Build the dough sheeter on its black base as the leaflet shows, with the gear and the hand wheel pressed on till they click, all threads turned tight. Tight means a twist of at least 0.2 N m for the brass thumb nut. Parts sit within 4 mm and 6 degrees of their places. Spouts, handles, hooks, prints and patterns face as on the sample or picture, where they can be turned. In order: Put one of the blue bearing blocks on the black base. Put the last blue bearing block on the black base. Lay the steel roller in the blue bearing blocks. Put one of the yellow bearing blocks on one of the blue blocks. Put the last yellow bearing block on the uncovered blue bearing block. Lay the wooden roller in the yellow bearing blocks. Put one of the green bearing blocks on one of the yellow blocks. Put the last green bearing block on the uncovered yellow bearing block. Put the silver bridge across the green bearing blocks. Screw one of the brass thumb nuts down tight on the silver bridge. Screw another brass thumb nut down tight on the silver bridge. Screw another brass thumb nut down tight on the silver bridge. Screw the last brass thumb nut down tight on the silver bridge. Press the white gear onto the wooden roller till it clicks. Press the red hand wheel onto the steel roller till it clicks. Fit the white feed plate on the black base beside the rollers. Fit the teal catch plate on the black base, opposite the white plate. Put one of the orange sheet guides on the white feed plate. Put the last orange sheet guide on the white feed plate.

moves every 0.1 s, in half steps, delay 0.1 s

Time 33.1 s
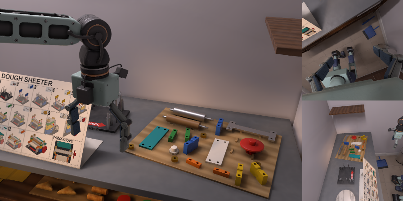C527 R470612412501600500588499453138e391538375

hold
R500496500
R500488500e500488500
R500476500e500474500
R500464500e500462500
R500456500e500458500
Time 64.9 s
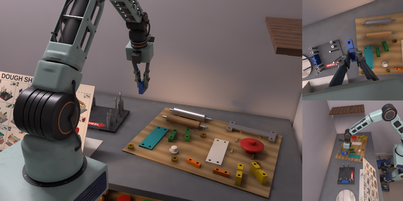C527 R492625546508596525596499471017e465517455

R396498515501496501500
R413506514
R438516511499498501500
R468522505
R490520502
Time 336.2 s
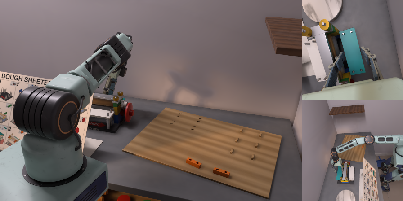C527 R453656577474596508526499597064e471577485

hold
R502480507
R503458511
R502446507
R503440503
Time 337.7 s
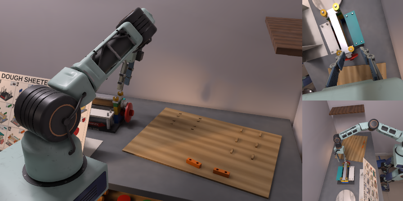C527 R476633559480598506535501594058e491553470

R569512414496508496500
R566514417494508495500e543466436
R567514420496508493500e539470438
R569514417496508493496
R571514416496508496500
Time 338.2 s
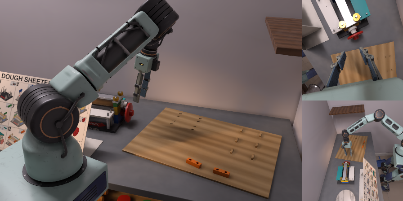C527 R495637536486599505542501591052e505541451

R568514418496508496500
R568514418497508494500
R566514417497508494495
R569514414496510493500
R569516417496510493500e515486446
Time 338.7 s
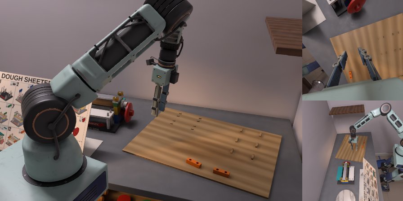C527 R514641512491600503550502587045e511533434

R568518418497508494500
R568520418497508494496
R567524420497508494500
R567530420497508494500
R565538421497508494500
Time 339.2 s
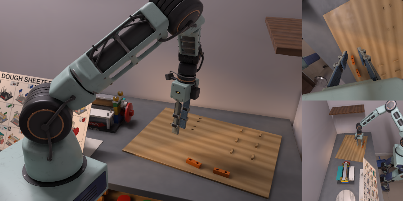C527 R534648488497600502558501582041e515530417

R558546429497508494497
R543552448498506496500
R527552468e520526494
R511538485499502499500e514520500
R501524496e509514505
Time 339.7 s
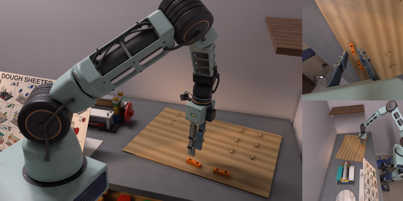C527 R544659475499600500561500579038e519534413

R500510500
R500504500
hold
R499500501
hold
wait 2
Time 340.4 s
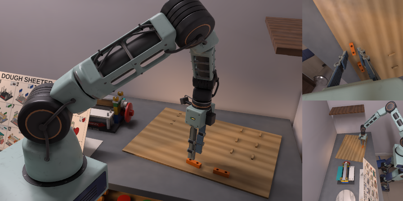C527 R544661475500600500561500579038e520535413

R499516501
R499534501499498499500
R499542501
R500538500
R500530500
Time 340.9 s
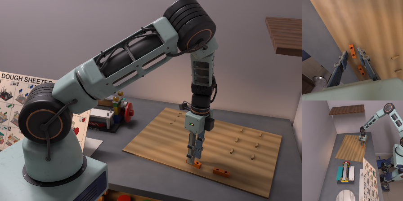C527 R544669476500600499561501579038e522540416

R503518500
R500508500
R500502500
hold
R500500500500500500462
hold
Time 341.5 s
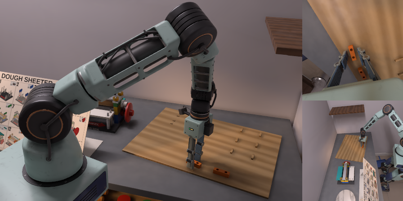C527 R544672476500600499561500580038e523541417

hold
hold
hold
hold
hold
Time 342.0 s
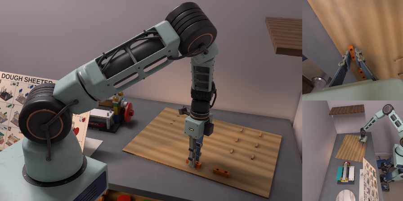C527 R544672475500600499561500580015e523541417

hold
hold
hold
R497476503
R490454507500504500500
R471438522500512500500
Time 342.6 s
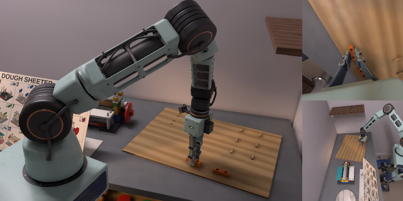C527 R543667476500600500562500579015e521538417

R449434537500520500500
R432442552500526500500e461458527
R423456556499530501500
R420466559499532501500
R419470561500532500500
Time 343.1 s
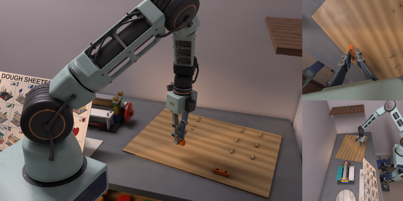C527 R528654488501600500577500564015e512529422

R417476562500534500500
R419482561500534500500
R419484561501532501500e465492546
R416484561501532501500e463496545
R417486562500534500500e459498550
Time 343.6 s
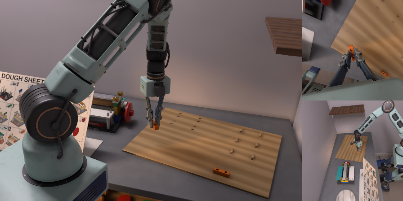C527 R505648505501600500593499537015e500523436

R416486564500534500500
R419488561500532500500
R414488562501534501500
R414490562501534501500
R416490561500534500500
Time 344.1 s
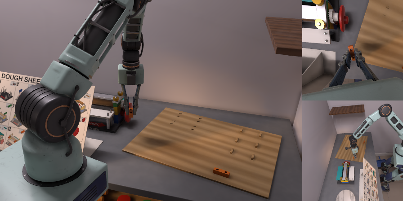C527 R480644524501600501600499502015e485524453

R419494561500534500500
R420500559501532499500e456524547
R437510547501526499500e466526539
R453518533501518501500
R477520516501510501500
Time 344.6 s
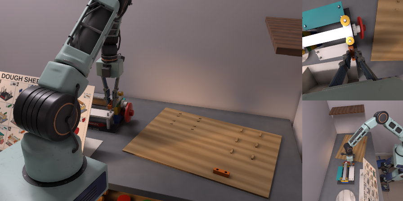C527 R462645537502600500597498477015e475529463

R496518504
R500510500
hold
hold
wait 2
R501508499
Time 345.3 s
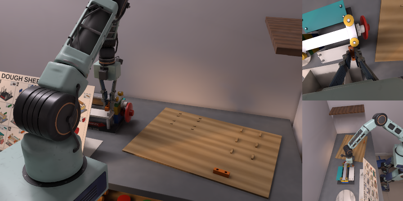C527 R460648538501600501597499474015e474531466

R501518496500502500500
R500524497
R500524500
R501520501
R501516501
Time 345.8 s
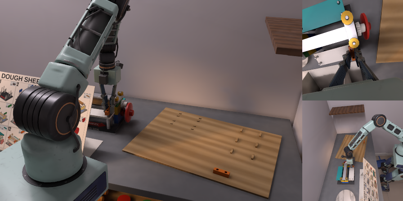C527 R460653538501600501596499473015e474534467

hold
hold
hold
R500500500500500500510
R500500500500500500509
hold
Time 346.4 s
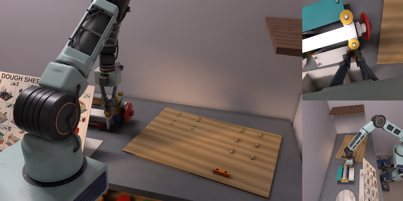C527 R460654538501600501596499473016e474534468

hold
hold
hold
R503480497
R510458493500496500500
R535452475500486500500
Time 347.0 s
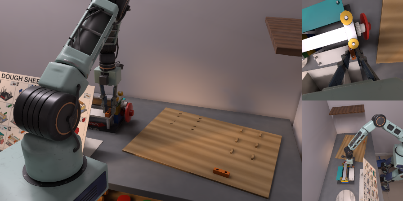C527 R461650537501600501597499475024e474531466

R562462457499478501503
R580476446499472501500
R584488442500470500503
R586496440500468500500e552482447
R587502439500468500500e553490449
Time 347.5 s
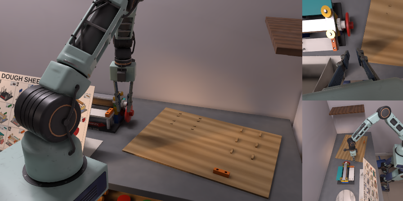C527 R482644523501600501600499500027e486524451

R586506440500468500500e549494450
R587508439499468499503
R586510440499470499500
R586512440499470501500
R586510440499468501500
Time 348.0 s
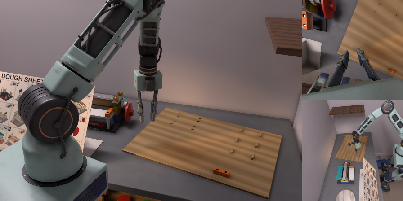C527 R505646506501600501596499530030e499523438

R587510439500468500500
R584510442501470499500
R586512440499470499503e541516448
R587512439499468499500
R586512440500468500503
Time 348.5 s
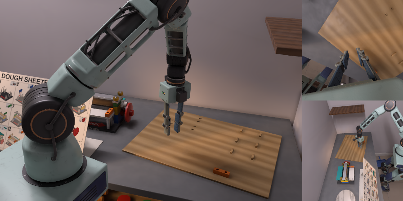C527 R529650490500600500582500557033e510526423

R587512439500468500500
R586514440500470500500
R587516439501470499500
R589516440501468499500
R586520440499468499500
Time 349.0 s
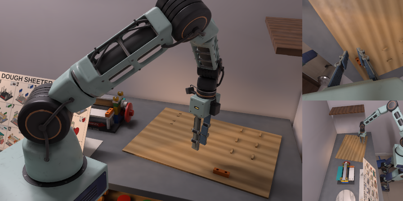C527 R552653473500600501562500578035e519534410

R581524442499470499503e532542456
R564528455501478499500
R544530467501484499500
R521528487
R506522497
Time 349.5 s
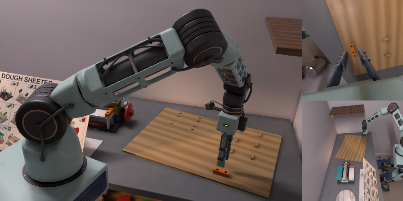C527 R567660463499600500546500589038e525542402

hold
hold
hold
hold
hold
R499516501500498500500
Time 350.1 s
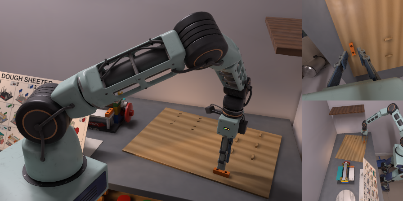C527 R567662463500600500547500589038e526544403

R499532501
R497540500
R499538499
R501528499
R500518500
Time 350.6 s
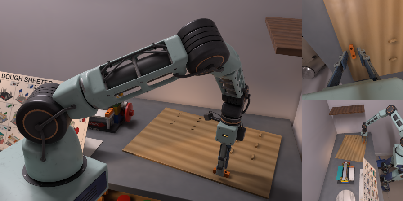C527 R567669463500600500546500589038e528548404

hold
hold
hold
R500500500500500500462
hold
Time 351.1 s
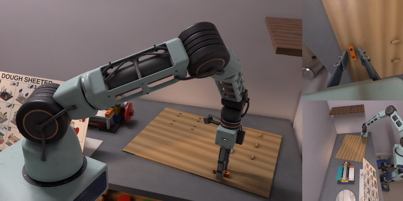C527 R567672463500600500546500589038e529549405

hold
hold
hold
hold
hold
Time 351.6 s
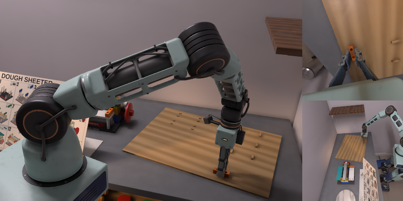C527 R567672463500600500546500589015e529549405

hold
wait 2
R497478503
R489456509500496500500
R461448527500490500500
R435456543500484500500
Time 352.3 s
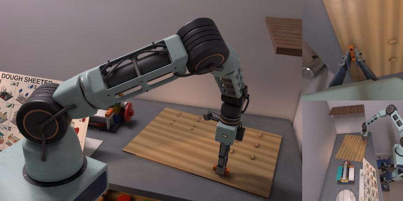C527 R566667463500600500545500589015e527546404

R420468554499478499500e480468525
R413478558499474501500
R413486558500472503500
R413486561501468501500
R410486561500466500500
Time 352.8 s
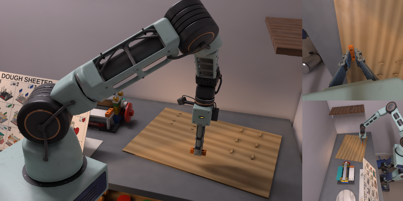C527 R545659477500600500525500597015e521537411

R411486560500466500500
R411486560501464501500e487496540
R414486560501462501500e489502539
R414486560500462500500e486502544
R413486558500464500500e483502547
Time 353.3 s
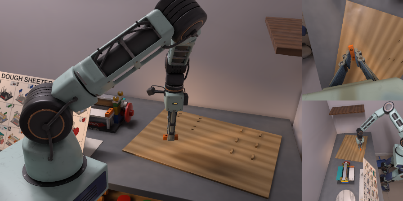C527 R521655494501600500491500600015e517535423

R411486557501464501500e482504549
R413488555501464501500e480508550
R414486557500464500500e479510552
R413486555500464500500
R413486555501464501500
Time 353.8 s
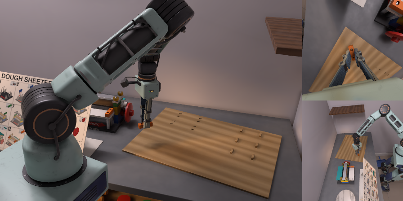C527 R495651511501600500455500589015e510536440

R413488553501462501500
R413486555500462500500
R411486554501464499500e465520558
R408486554501464499500
R408486551501464501500
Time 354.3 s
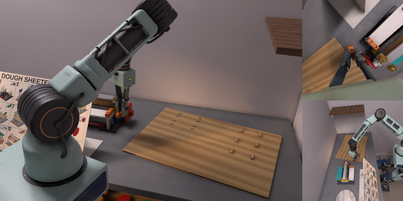C527 R473648525501600500429501570015e503540452

R410486550501466501500
R407488550500466500500
R407488547501468499500e444524554
R403488546501470499500e441528552
R401490539500474500500
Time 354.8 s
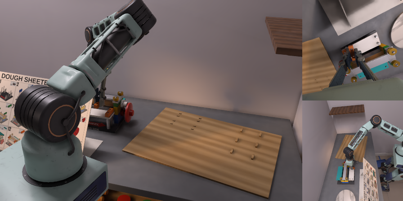C527 R445644540502600501409501541015e486547470

R403496533501478501500
R424512525501484501500
R454526517501490501500
R479530508501494501500
R496522502
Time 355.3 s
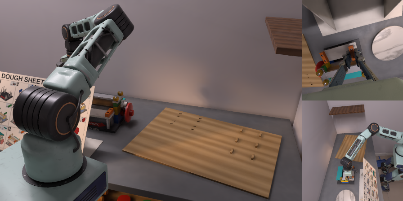C527 R425646547501600500403501526015e474554478

R500510500
R500502500
hold
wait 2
R499510501
R497518503
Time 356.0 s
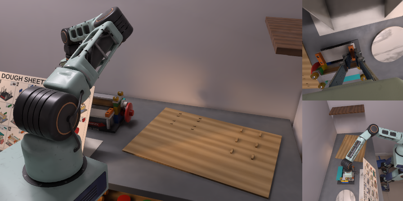C527 R425648547501600501403501526015e474554479

R499522501
R501520501
R501520501
R500516500
R500508500
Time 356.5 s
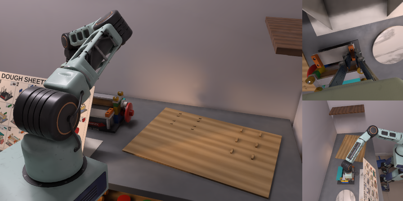C527 R425654548501600501403501526015e473557480

hold
hold
R500502500500500500510
R500502500500500500509
hold
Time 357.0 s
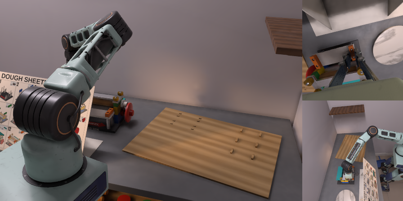C527 R425655548501600501403500526023e473558480

hold
hold
hold
R500482500e506496497
R500460500500500500505
R507442498
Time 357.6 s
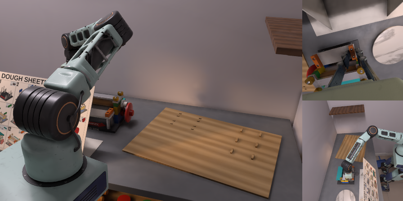C527 R425652548501600501403500526024e474557480

R517434494500500500516
R535426492
R549426488500500500520
R553428487
R555434485499500499513e533470468
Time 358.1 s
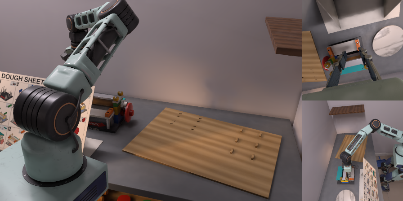C527 R433633546501600502403500526052e478547474

R541452489
R531468493
R514484497
R504494498
hold
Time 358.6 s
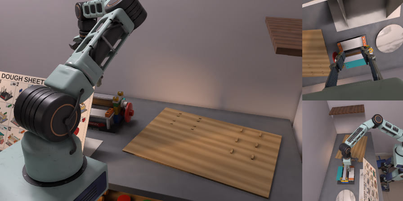C527 R442623543501600501403501526059e484541467

hold
hold
hold
hold
hold
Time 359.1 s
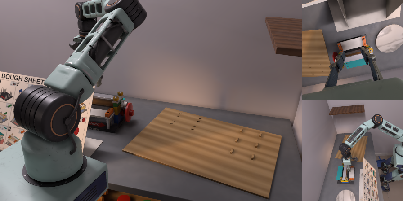C527 R442623543502600501403501526059e484541468

hold
hold
hold
hold
hold
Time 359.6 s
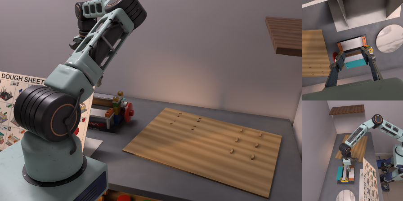C527 R442623543502600501403501526059e484541468

done
